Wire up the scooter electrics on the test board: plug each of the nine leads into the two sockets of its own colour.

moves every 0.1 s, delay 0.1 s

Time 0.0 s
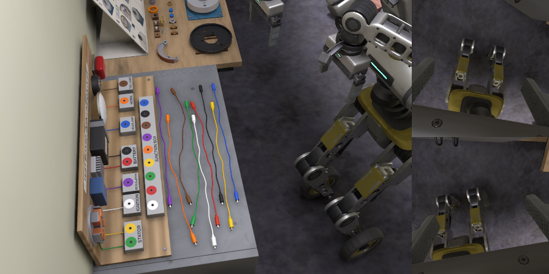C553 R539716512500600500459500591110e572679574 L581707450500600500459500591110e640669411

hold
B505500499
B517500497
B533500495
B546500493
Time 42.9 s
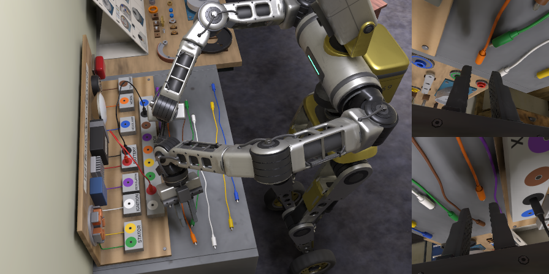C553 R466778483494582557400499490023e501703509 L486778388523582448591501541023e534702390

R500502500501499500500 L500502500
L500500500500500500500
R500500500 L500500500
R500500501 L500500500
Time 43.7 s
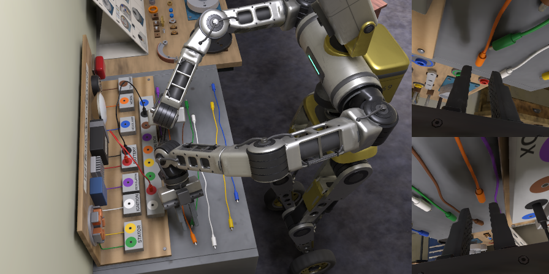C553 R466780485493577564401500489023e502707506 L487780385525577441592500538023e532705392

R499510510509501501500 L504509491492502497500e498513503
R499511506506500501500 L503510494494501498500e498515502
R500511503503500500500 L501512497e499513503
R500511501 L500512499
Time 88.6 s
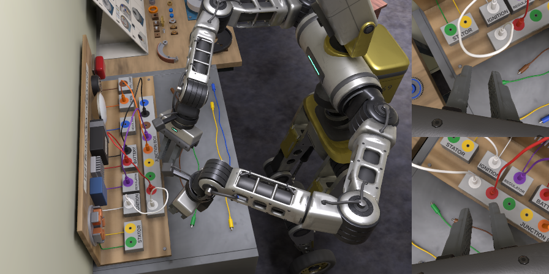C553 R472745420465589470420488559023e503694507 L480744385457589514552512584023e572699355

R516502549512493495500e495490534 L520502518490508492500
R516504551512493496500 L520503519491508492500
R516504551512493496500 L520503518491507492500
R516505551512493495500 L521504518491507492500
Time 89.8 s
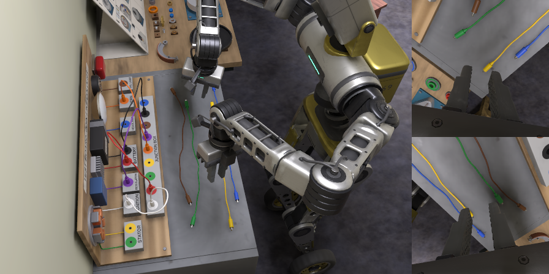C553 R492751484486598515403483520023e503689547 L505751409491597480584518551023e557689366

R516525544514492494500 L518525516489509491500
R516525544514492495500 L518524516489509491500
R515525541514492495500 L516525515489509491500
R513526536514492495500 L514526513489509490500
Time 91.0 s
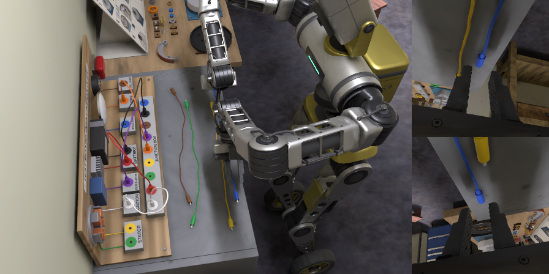C553 R504779518490580559401500484023e500702549 L519779421509580441599500515023e533701392

hold
R500501504504500501500e499499494 L501501496496500499500
R499503509508500501500e497500490 L501503491492500499500e497500508
R498505512510500501500 L501506489490500498500e495501511
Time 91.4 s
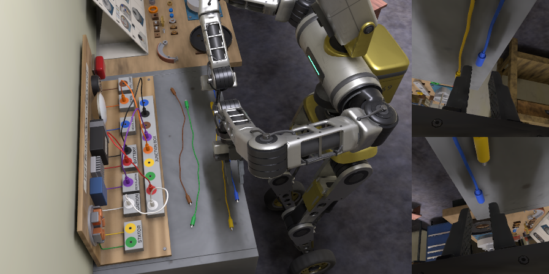C553 R504780519490577562401500484023e500702548 L519780420510578438599500516023e532702393

R498508512510500502500 L501507488489500498500
R499510510509500502500 L502510490491500499500
R500511506506500501500 L501510494494500500500
R500512503 L500511497
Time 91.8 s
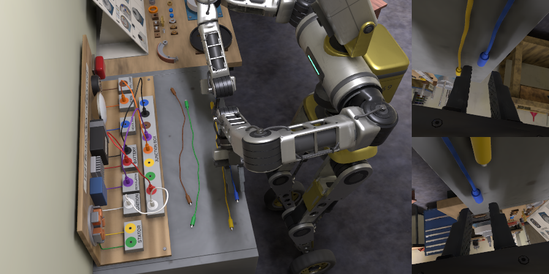C553 R504783524488568573401500484023e499705543 L520783415512568427599500516023e530704398

R500512501 L500512499
R500509500 L501510500
R500505500 L500506500
R500503500
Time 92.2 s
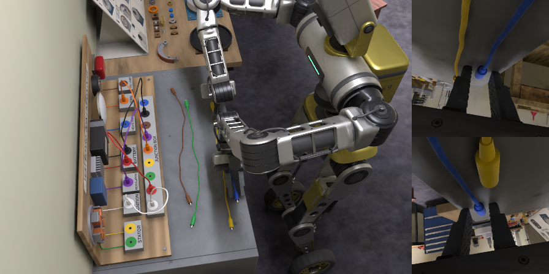C553 R504788524488567573401500484023e498709542 L520788415511567427599500516023e529708399

hold
hold
R500501500500500500477 L500501500500500499477
hold
hold
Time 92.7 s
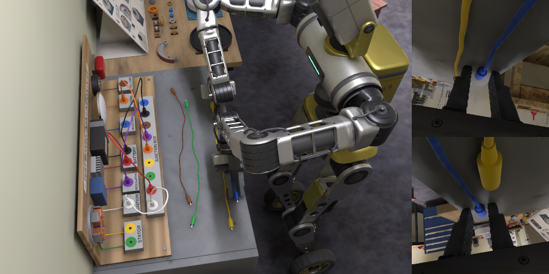C553 R504788525488567574401500484011e498709541 L520788415512567426599500516014e529708399

hold
R499500500 L500500500501500501500
R499496499498501501500 L500496501502499502500
R499491499496502502500 L500491501503498502500
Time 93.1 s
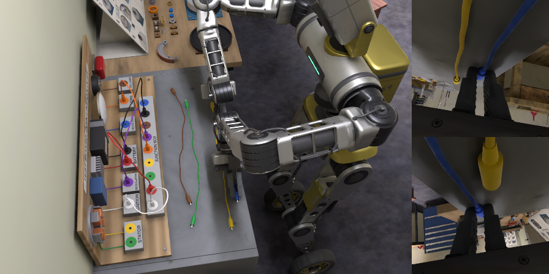C553 R504787524488567573401499485010e499708542 L520787415511568427599501516010e530708399

R499484499492504503500 L499484502506496505500
R499479498489506504500 L498479503509493508500
R497478498487507505500 L496479505511492509500
R495480499486508506500 L494481506512492510500
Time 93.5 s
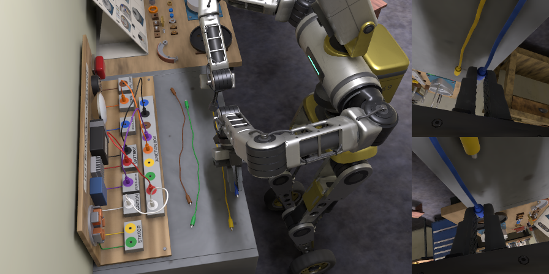C553 R503780524489576564401493492010e500704549 L519780416510576436597507524010e532703393

R492483500485509506500 L491483507512491510500
R489485501485509506500 L488484509512491510500
R485487503485508506500 L483487512512492510500e508491489
R482488504486508506500 L480488513512492511500e507492491
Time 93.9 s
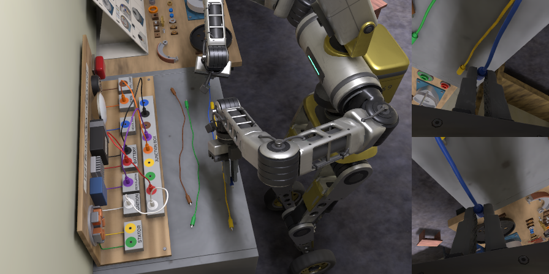C553 R499773524489588547402484508010e506698563 L515773419504587452591517539010e537697385

R480488504485508506500 L479489514513491511500e506495493
R479489503485508506500 L478489514513491511500
R479489503485508506500 L478488514512491511500
R479489504485509506500 L478489514512492510500
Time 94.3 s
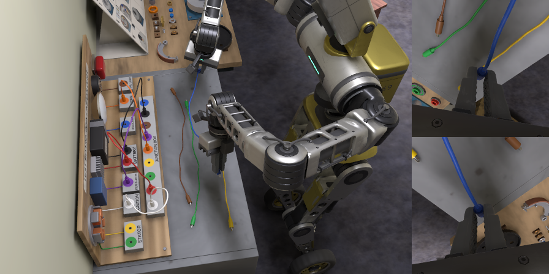C553 R490768525486595527405479525010e515698577 L505768426494595469581522554010e540695382

R479489504485509506500 L477490515513491510500
R479491503485509505500 L477491515513491509500
R479491502485509504500e515502513 L477491516513491508500
R479492502485510503500 L476492517513490508500
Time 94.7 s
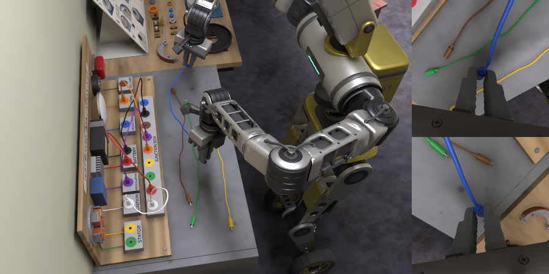C553 R481763527480598506412479543010e524700586 L495763432484598487569521569010e541695380

R479492502485510503500 L476492517514489508500
R478492502485510503500 L476492518514490507500
R478492501485510502500 L476492518513490507500
R478493500485510502500 L475493520513490507500e495504506
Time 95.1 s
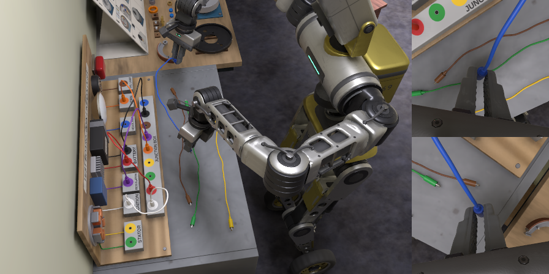C553 R471759527476596487421488560010e529702591 L484759440473596503555512583010e541698380

R478495497486510502500 L474495522513490507500e493505509
R479498492487510501500 L473498525512490506500e491507512
R482501481489509501500 L471501529510491504500
R484503471492507501500 L468503533508493503500
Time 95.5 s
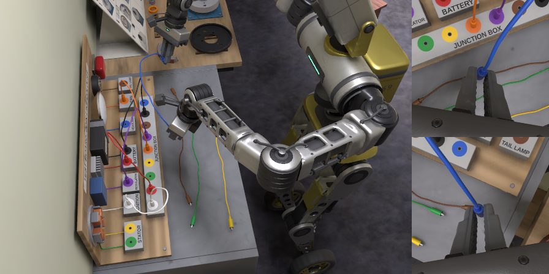C553 R462758525471591472431501572010e530703591 L472758450463592516541501591010e537700384

R487506463494505501500 L467505536506495503500
R488507459495504501500 L466507536504496503500
R489508464495503502500 L466509532503496504500
R488509473495503503500e485499484 L466509527503497505500e490510537
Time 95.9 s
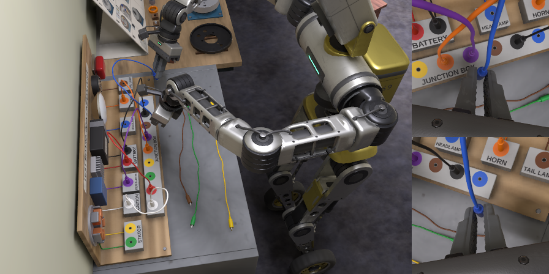C553 R456760508467588466437507577010e520703584 L457760466458589520533494594010e529706399

R486511483496503505500 L467511520502498506500e493511534
R485512491497502507500e495502495 L467512515501498508500e495513532
R486514496497501508500e498508499 L467514511501498509500
R487515498497501508500e498510499 L470515509500499509500
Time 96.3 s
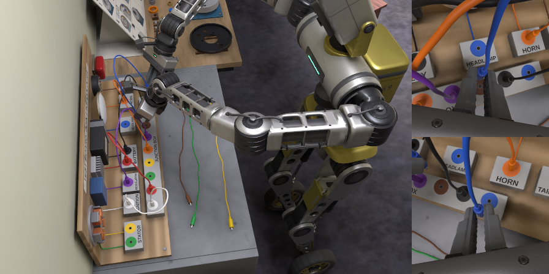C553 R450765502459583462439506579010e515703578 L442765474449583521530494595010e526711415

R490517498498501508500 L477517507499500509500
R493517498498501508500 L484518504499500509500
R497513498499500507500 L490515502499500507500
R499509499499500505500 L495510502499500505500
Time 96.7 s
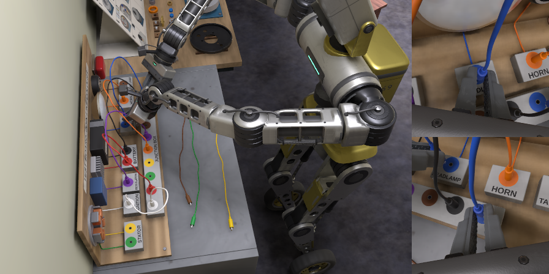C553 R446773501449576460440502580010e515708578 L433773477439576521530498595010e526718426

L498504501
hold
hold
R500500500
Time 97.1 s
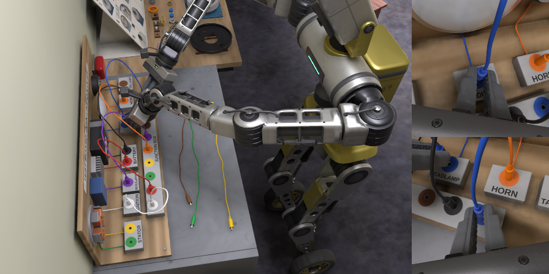C553 R445774500447574459440500580010e515710578 L432775477436574520530500595010e526720427

hold
hold
hold
hold
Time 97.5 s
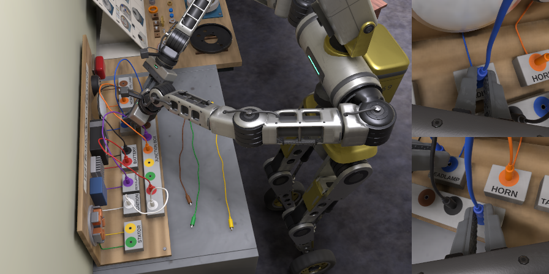C553 R445774500447574459440500580010e515710578 L432775477436574520530500595010e526720427

hold
hold
R500503499 L500502499
R499506499 L500505498
R499507500 L500507499
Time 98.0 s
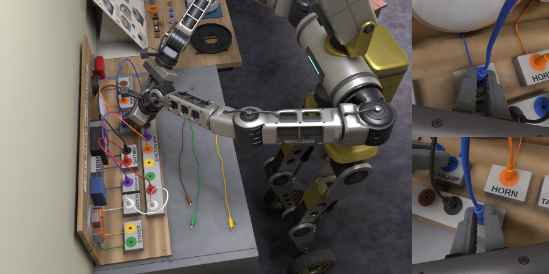C553 R445775500447574459440500580010e515710578 L432775477436574520530500595010e526720427

R500509501501500499500 L500509499500500499500
R502517501502500498500 L502517499499500497500
R503526502503500496500 L503527498498500495500
R504530502503500494500 L505530498498500494500
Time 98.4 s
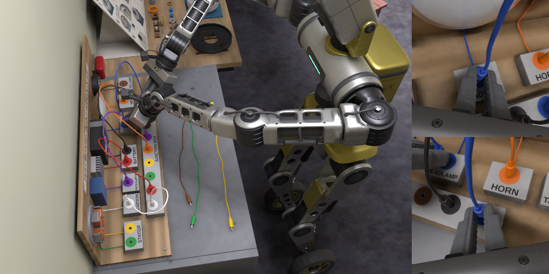C553 R445777500446574460439499580010e514711577 L432777477436574520530500595010e527722428

R505531503504500494500 L506531497498499493500
R505532503504500493500 L506532497
hold
hold
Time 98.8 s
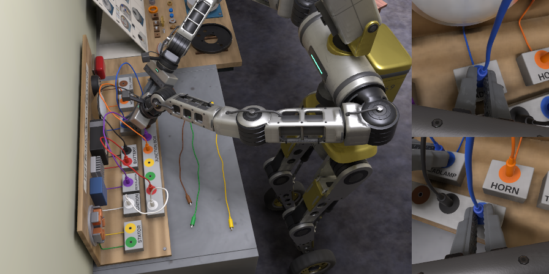C553 R445778500445573460440499580010e513712576 L432778477435573520530500595010e527724430

R504530502 L505530497
R503520501503500495500e497499497 L503520498498500494500
R501509501501500497500 L502509499499500497500e498497494
R500504500 L501504499e500494497
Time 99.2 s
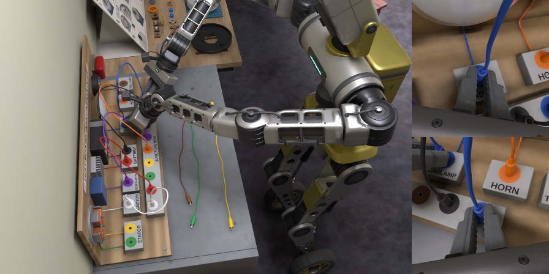C553 R445778500445573460440499580010e514712577 L432778477435574520530500595010e527724429

R500500500500500498500 L500500499500499498500
L500499499500499499500
R500499500500500500500
hold
